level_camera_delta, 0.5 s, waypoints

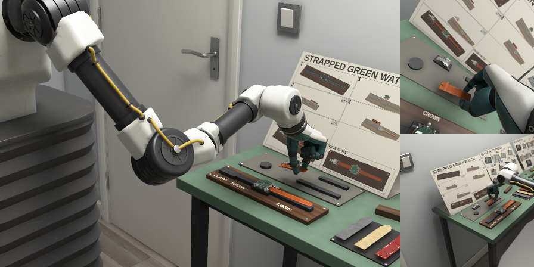R 257 571 1235, 2 100 2, 74 -3 68, 6, tips 15 32 124, 16 62 126, 7 44 68, -10 41 60, -21 40 55. Base. Camera 631, 1 37 93, 100 -2 0

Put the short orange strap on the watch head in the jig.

R403502496499497502494t500505498i501495498m500500500r500500500l500500500 B500501500
